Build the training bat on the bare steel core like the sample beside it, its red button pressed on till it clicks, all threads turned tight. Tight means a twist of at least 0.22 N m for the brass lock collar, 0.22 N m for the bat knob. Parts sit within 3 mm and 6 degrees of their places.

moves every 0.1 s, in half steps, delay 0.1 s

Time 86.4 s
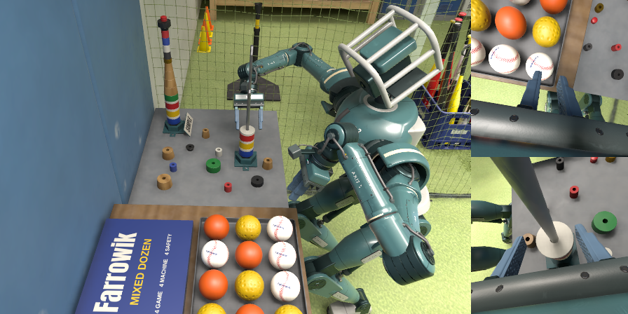C542 R520719536503571430400500496074e576686623 L543687422458591500501500600024e596672363

R456494556
R444502543
R432514522500498500500
R426524501
R424536475500498500500
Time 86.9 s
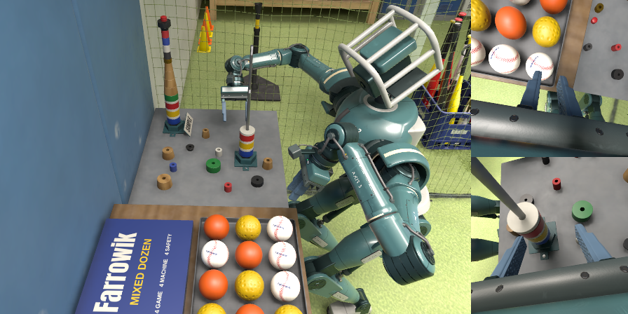C542 R506720547504571429400500495074e572687621 L543687422458591500501500600024e596672363

R428546453
R438554438
R448560433502502502500
R466564434500504502500
R479562444e471516471
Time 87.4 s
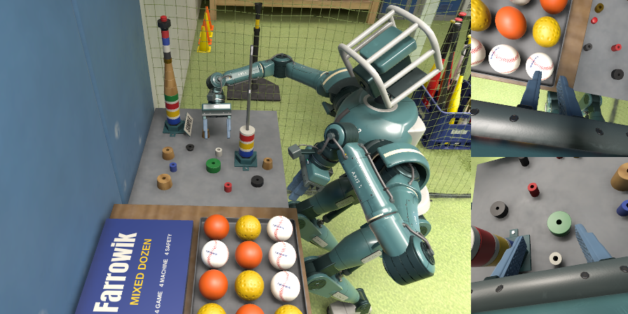C542 R490733533504571430400500494074e554693610 L543687422458591500501500600024e596672363

R489550463e482512480
R494534477
R501520490
hold
hold
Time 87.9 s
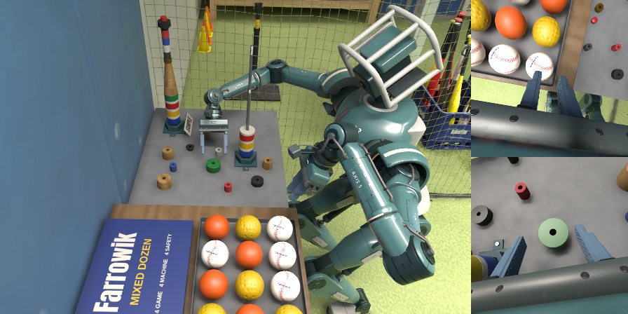C542 R488743526503570429400500496074e550697605 L543687422458591500501500600024e596672363

hold
R497508492
R496520480
R497538472
R499548472502500500500
R500546482
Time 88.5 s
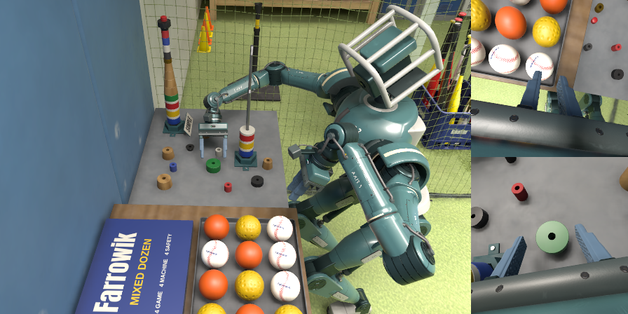C542 R487747523503570429400500496074e548699602 L543687422458591500501500600024e596672363

R501536492
R498518498
hold
R500500500
R500500500500500500467
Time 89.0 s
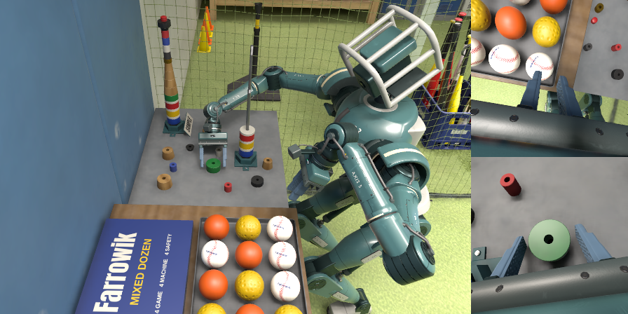C542 R487754520503571430400500496074e547702600 L543687422458591500501500600024e596672363

hold
hold
hold
hold
hold
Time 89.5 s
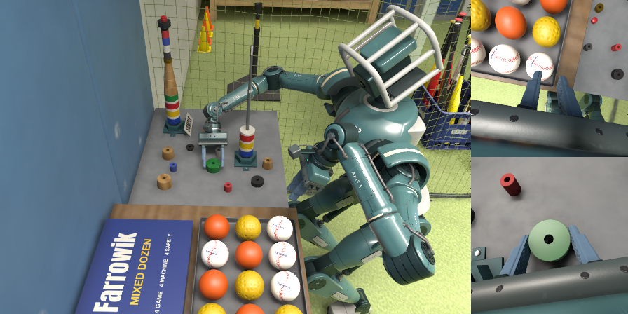C542 R487754520503571430400500496057e547702600 L543687422458591500501500600024e596672363

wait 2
R500484500
R500464502
R499434506500502500500
R499410510
R498392516500504500500
R498388520498504500500
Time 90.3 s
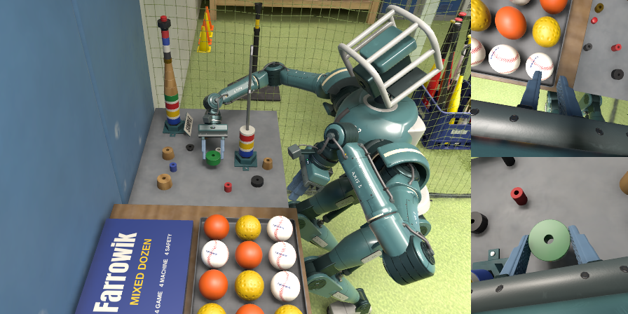C542 R487742521502571430400500497056e548697602 L543687422458591500501500600024e596672363

R498386524498504500500
R498388526500504500500e505454511
R499388530500504500500e505450511
R503388530500504500500e507458509
R503388532500504500500e506464505
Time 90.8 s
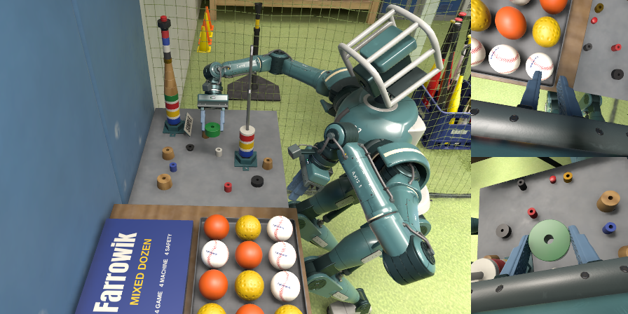C542 R486713528500571429400500500056e550686606 L543687422458591500501500600024e596672363

R505388531500504500500e502462500
R509388531e502460498
R511388529500502500500e502460496
R513388527e499458492
R518390526500502500500e499456490
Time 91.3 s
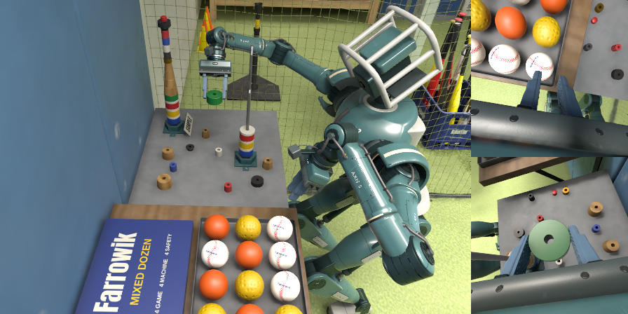C542 R488684536497571430400500504056e551676606 L543687422458591500501500600024e596672363

R524390522e499454488
R528390519e501454486
R535390515
R541392510
R550396503
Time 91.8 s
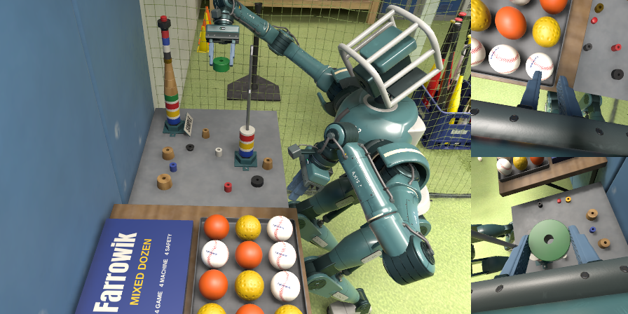C542 R495655542497571430400500504056e551663603 L543687422458591500501500600024e596672363

R557400495
R564410486
R568422478498498500500
R563452472498494500500
R551480471500492500500
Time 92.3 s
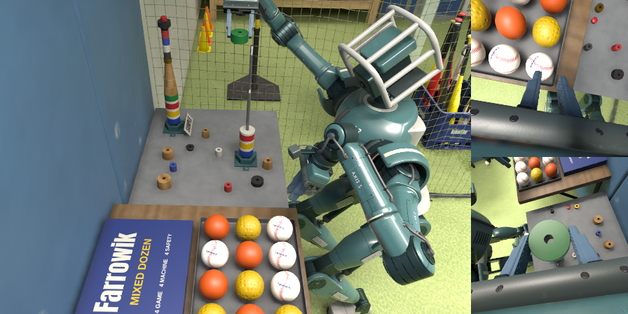C542 R511630540497571429400500504056e552652599 L543687422458591500501500600024e596672363

R535504473500490500500e505500507
R520516480500490500500
R507514491
hold
R500500500
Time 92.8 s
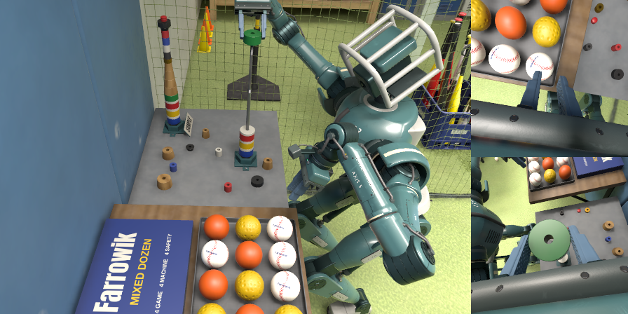C542 R519630534502571430400500497056e553652600 L543687422458591500501500600024e596672363

hold
R498502500
R500506500500498500500
R500512500
R500514502
R500518502
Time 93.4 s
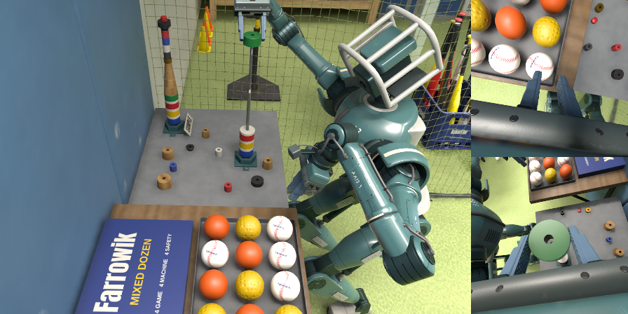C542 R519632534503571430400500496056e553653600 L543687422458591500501500600024e596672363

R502524500
R502534500
R500554498
R500578498
R502598498
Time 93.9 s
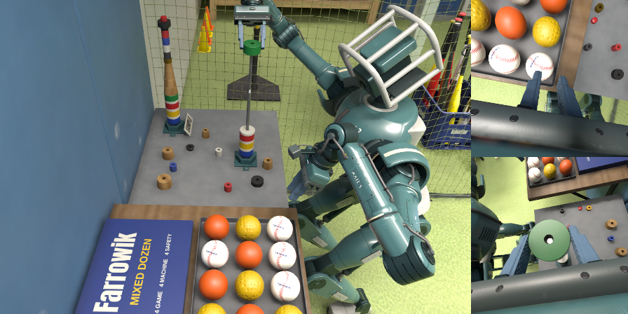C542 R519640534503571430400500496056e555658604 L543687422458591500501500600024e596672363

R504606500
R502612500e534552539
R502612498e541546538
R502610498
R504612498
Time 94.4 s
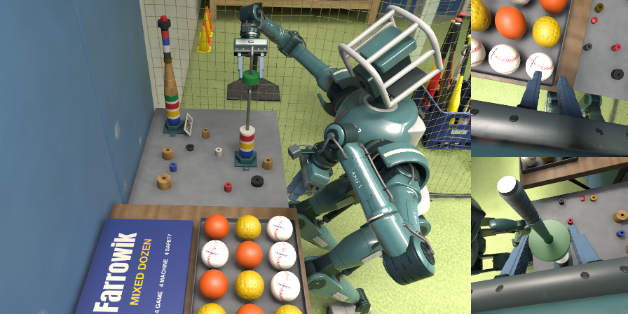C542 R519668533502571430400500496057e562672615 L543687422458591500501500600024e596672363

R502614498500500498500
R502614498
R502610498
R504608498
R502596498
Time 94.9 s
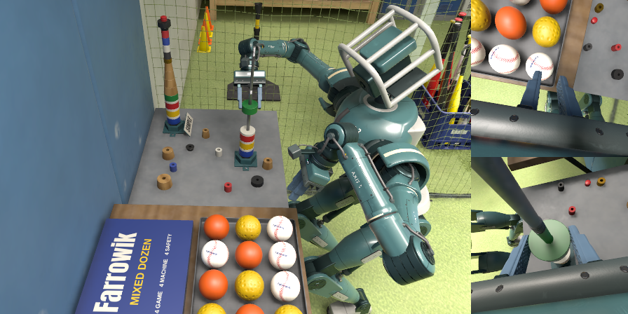C542 R520695533503571429400500496057e571682620 L543687422458591500501500600024e596672363

R502582498
R502556498
R502536498500500500518
R502516498
hold
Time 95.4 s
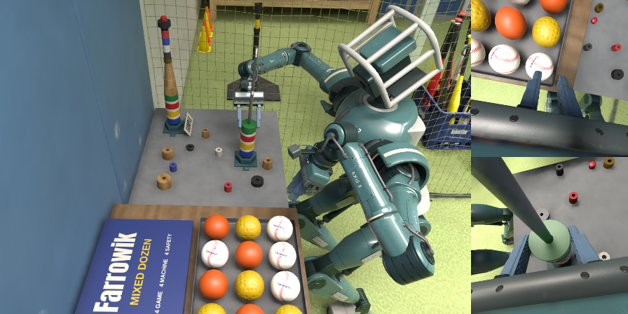C542 R520716533502571430400500497057e574686622 L543687422458591500501500600024e596672363

R500500500
hold
hold
hold
R499494514
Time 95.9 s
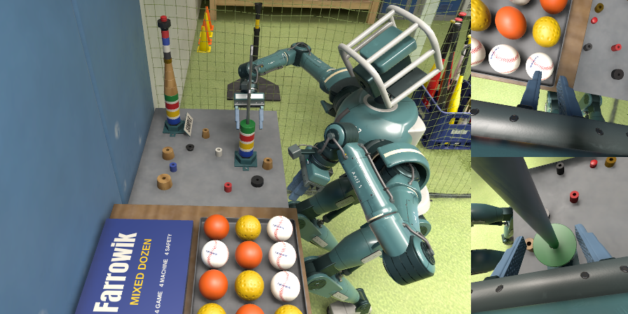C542 R520717532503571430400500496075e574686622 L543687422458591500501500600024e596672363

R495490532
R485488555500498500500
R471486568498496500500
R454490562
R438498542e467496489
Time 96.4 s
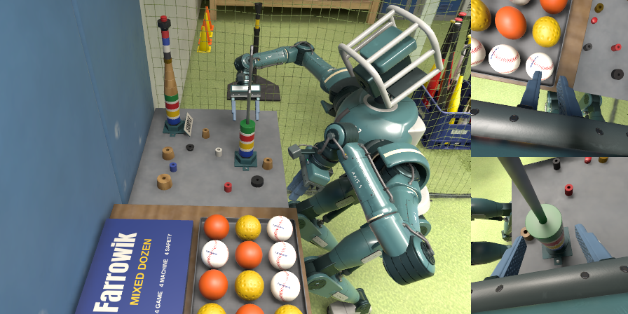C542 R517715542504571429400500495075e577685623 L543687422458591500501500600024e596672363

R418508514502504500500e444498477
R402516491502510500500e431500467
R394524470502518500500
R396526454500522500500
R399530442500528500500
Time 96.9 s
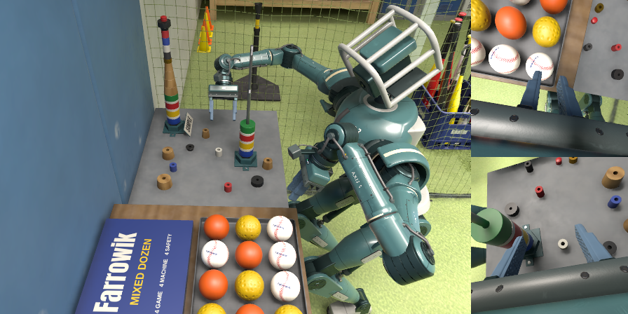C542 R495717545500571429400500501075e563686616 L543687422458591500501500600024e596672363

R402532436500532502500
R408532431502534502500
R410532427502536500500
R413534425500538500500
R415536424500540502500
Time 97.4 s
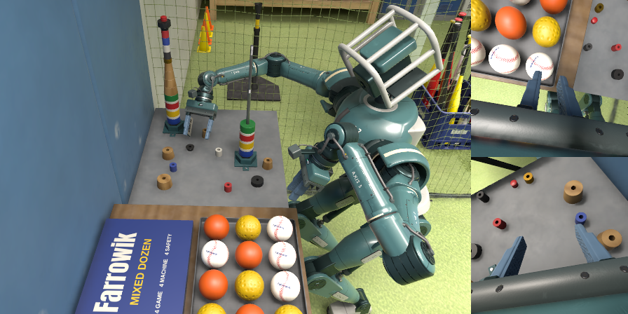C542 R468726527479571433405501530075e547688603 L543687422458591500501500600024e596672363

R417540422500540502500e452500431
R421540424500538502500e455496425
R430544431500536502500
R440546438500534502500
R458542456500526502500
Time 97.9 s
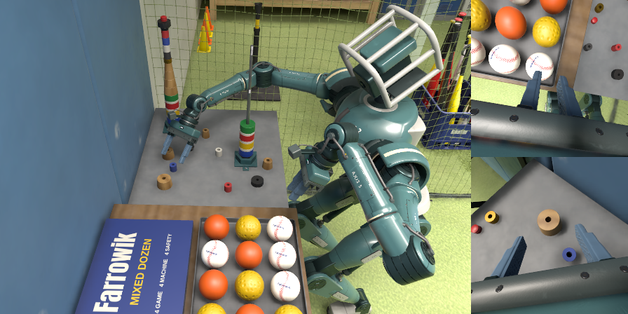C542 R450735510460571442418500557075e534689584 L543687422458591500501500600024e596672363

R477534472500516502500
R489518489500508502500
R496508496500504500500
R500500498
hold
